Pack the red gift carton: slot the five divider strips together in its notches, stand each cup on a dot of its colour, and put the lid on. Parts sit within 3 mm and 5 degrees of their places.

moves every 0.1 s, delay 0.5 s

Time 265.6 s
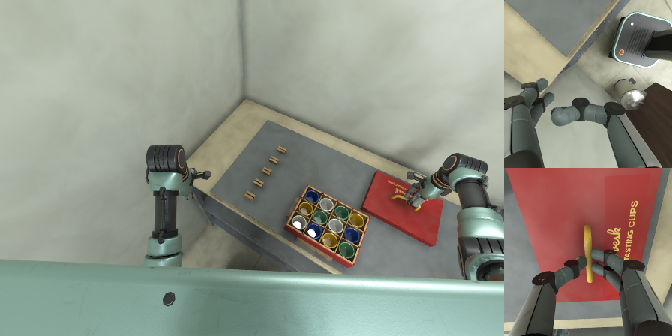C558 R652687328500600500556500583004t500491645i512511646m488512646e612607262 L450663325500600507513507401020t500474598i512434646m488441647e450632246

R499480499
R497481499500495500500
R492483498500488500500
R486487496500480500500
R483491495500473500500
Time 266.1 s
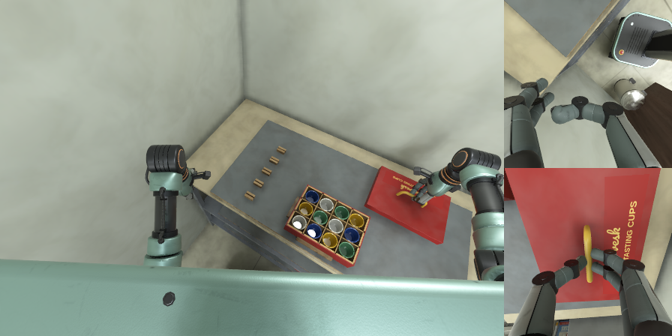C558 R652677328502600502556497583004t500491645i512511646m488511646e617605256 L450663325500600507513507401019t500473601i512434646m488441647e449632247

R480494495501469500500
R480496495500469500500 Lt500499501
R480496495500468500500
R480497496500468500500 Lt500499502
R480497496500468500500 Lt500499502
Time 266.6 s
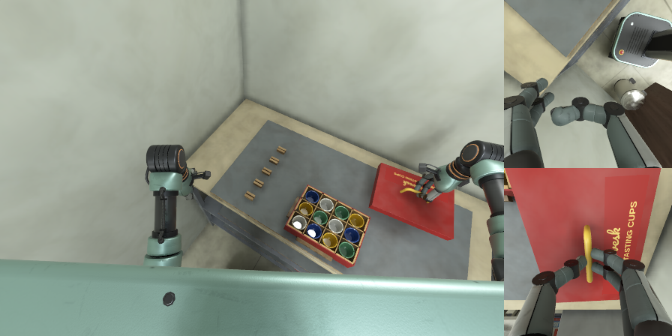C558 R649668328501600503542497591004t500491645i512511646m488511646e620602251 L450663325500600507513507401020t500474599i512434646m488441647e449632246

R480498495500468501500 Lt500500501
R481497495500468501500 Lt500501498
R480498495500468500500
R480498496500468500500 Lt500501498
R480498496500469500500
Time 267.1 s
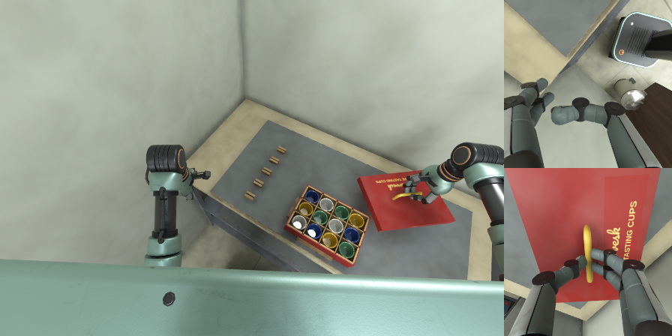C558 R639667326500600504484497599004t500491645i512511646m488511646e621603246 L450663325500600507513507401019t500474600i512434646m488441647e449632247

R480498495500468500500
R480499495500468500500
R480499495500468500500 Lt500500501
R480499496500468500500
R480498496500468500500 Lt500499501
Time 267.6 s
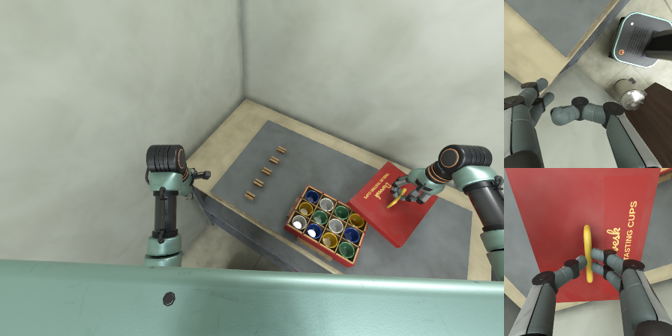C558 R630666324498600503436497576004t500491645i512511646m488511646e620604243 L450663325500600507513507401020t500474599i512434646m488441647e450632247

R480498495500469500500 Lt500499501
R480499495500468500500 Lt500499502
R481499496500469500500 Lt500500501
R480499496500468500500 Lt500501498
R480499495500468500500
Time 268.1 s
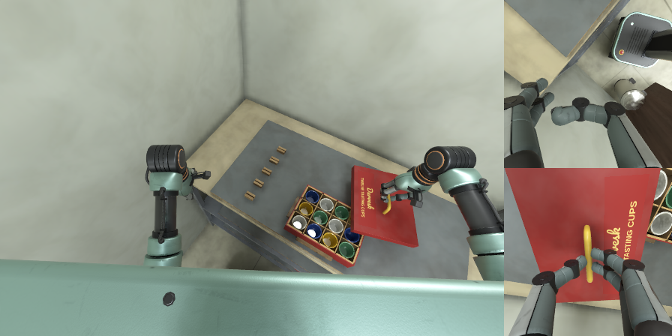C558 R618666322497600501402497521004t500491645i512511646m488511646e617608242 L450663325500600507513507401020t500474599i512434646m488441647e450632247

R480499495500468500500
R480500496500468500500
R480500496500471500500t500520489m500482492
R480500495500476500500
R483502496500484500500 Lt500500501
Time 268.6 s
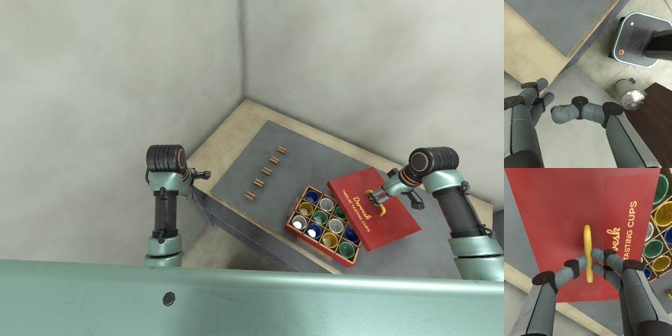C558 R609666320497600499405497468004t500491645i512511646m488511646e611613242 L450663325500600507513507401019t500473601i512434646m488441647e450632247

R488503497500493500500
R494503498 Lt500499501
Lt500499502
hold
R499499499
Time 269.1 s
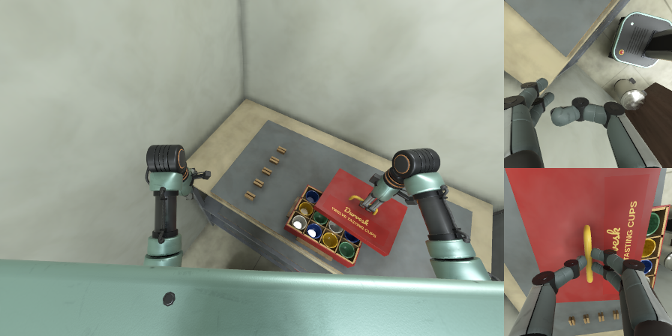C558 R599667319498600497437497422004t500491645i512511646m488511646e603619241 L450663325500600507513507401020t500474598i512434646m488441647e450632247

Lt500501498
R494499497
R486501495501499500500
R480502493501499501500
R478502491500500502500
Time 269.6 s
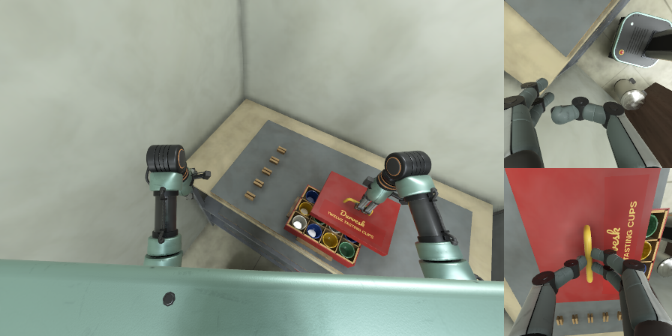C558 R595668318498600497445496416004t500491645i512511646m488511646e600621241 L450663325500600507513507401019t500474601i512434646m488441647e450632247

R478502491499500502500
R477502490499500503500
R477501491 Lt500499501
R478501491500500501500
R480501491500500501500 Lt500499502
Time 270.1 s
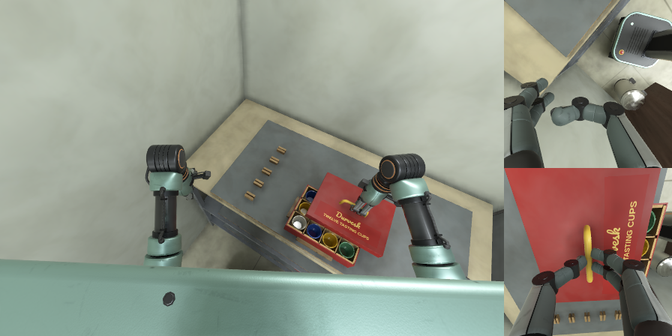C558 R590669316497600498446497416004t500491645i512511646m488511646e596623239 L450663325500600507513507401020t500474599i512434646m488441647e450632247

R485501493 Lt500499502
R489500495 Lt500500501
R492500497 Lt500501498
R493501498500500499500
R495504498501500497500 Lt500501498
